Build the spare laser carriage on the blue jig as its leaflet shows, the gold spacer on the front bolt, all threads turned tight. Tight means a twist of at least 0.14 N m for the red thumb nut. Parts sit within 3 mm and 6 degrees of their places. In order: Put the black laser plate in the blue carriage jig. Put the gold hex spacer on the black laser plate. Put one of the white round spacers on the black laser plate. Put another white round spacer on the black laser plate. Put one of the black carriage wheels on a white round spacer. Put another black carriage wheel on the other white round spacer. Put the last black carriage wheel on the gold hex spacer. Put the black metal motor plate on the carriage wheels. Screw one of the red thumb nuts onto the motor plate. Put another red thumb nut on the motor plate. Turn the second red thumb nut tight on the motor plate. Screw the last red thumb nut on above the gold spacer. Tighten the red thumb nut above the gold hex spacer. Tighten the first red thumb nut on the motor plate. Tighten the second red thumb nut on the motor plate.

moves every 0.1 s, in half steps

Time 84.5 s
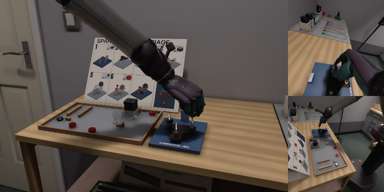C519 R533575429520593530583500444008t515531624i515565625m506544563r490542556l478541551e440473389

R498514499
R498514499
R498514499
R499514497
R499514497
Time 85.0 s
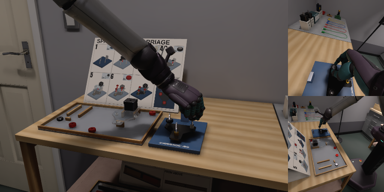C519 R533579429520593530583500444008t515531624i515565625m506544563r490542556l478541551e441475390

R499514497
R498514499
R498514499
R498514499
R498512499
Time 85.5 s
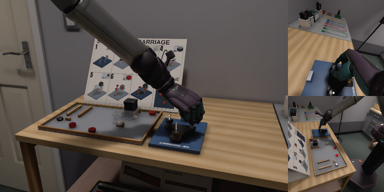C519 R533581429520593530583500444008t515531624i515565625m506544563r490542556l478541551e441477391

R498510499e496510509
hold
hold
hold
hold
Rt501508498i501492498
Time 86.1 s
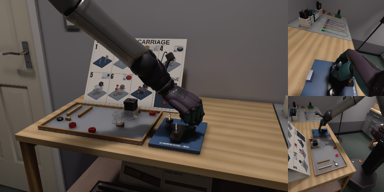C519 R533583429520593530583500444008t515532624i515565625m506544563r490542556l478541551e440478392

Rt500503499i500497499
Rt500499500i500501500
Rt500497500i500503500
Rt500495500i500505500
hold
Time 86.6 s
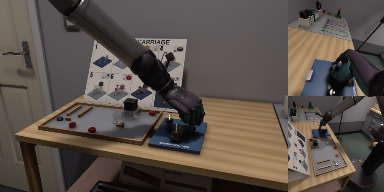C519 R533583429520593530583500444015t515527624i515570625m506544563r490542556l478541551e440478392

Rt500495500i500501500m500499504r500499502l500499502
Rm500499507r500499504l500499503
R499494497m500499507
R499476497m500500503r500499506l501499505
R497454498t500499500i500501500m500500502
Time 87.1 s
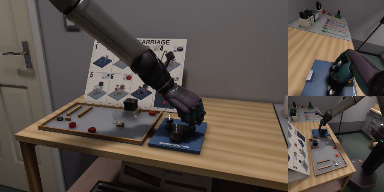C519 R533581429520593530583500444018t515524624i515570625m506543570r490540563l479540556e440477392

R476440503500496500500m500500502r500499504l500499504
R450436509500490500500i500501500r500500502l500500502
R414444519496478502500m500500502e440438481
R387454527494466501500m500500502r500500501
R369468531493458503500
